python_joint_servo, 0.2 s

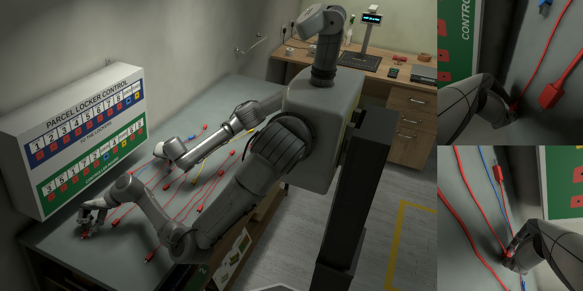R joints 45 20 -75 74 2 -90 59, 678 -163 17, 0 -64 -77, 100 0 0, 2, tips 16 37 134, 18 63 135, 7 48 73, -11 44 64. L joints 24 21 -33 76 -21 -71 27, 686 344 17, 2 64 -77, -100 2 0, 2, tips 16 -38 134, 18 -64 135, 7 -48 73, -11 -44 65. Torso joints 872. Base. Camera -124 987 1028, 36 -75 -56, -89 -46 3
right.servo_j([0.792, 0.357, -1.303, 1.292, 0.028, -1.565, 1.035])
right.gripper.move(0.002)
right.move_thumb(0.016, 0.037, 0.134)
right.move_index(0.018, 0.063, 0.135)
right.move_middle(0.007, 0.048, 0.073)
right.move_ring(-0.011, 0.044, 0.064)
left.servo_j([0.412, 0.367, -0.571, 1.326, -0.372, -1.239, 0.469])
left.gripper.move(0.002)
left.move_thumb(0.016, -0.038, 0.134)
left.move_index(0.018, -0.064, 0.135)
left.move_middle(0.007, -0.048, 0.073)
left.move_ring(-0.011, -0.044, 0.065)
torso.move(0.872)
base.move(0.000, 0.000, 0.000)

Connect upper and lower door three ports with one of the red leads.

right.servo_j([0.798, 0.395, -1.299, 1.394, 0.034, -1.614, 1.012])
right.gripper.move(0.000)
right.move_thumb(0.017, 0.050, 0.129)
right.move_index(0.020, 0.049, 0.130)
right.move_middle(0.007, 0.048, 0.070)
right.move_ring(-0.011, 0.045, 0.061)
left.servo_j([0.392, 0.389, -0.561, 1.430, -0.349, -1.285, 0.414])
left.gripper.move(0.000)
left.move_thumb(0.018, -0.055, 0.128)
left.move_index(0.020, -0.049, 0.129)
left.move_middle(0.007, -0.048, 0.070)
left.move_ring(-0.011, -0.045, 0.062)
torso.move(0.873)
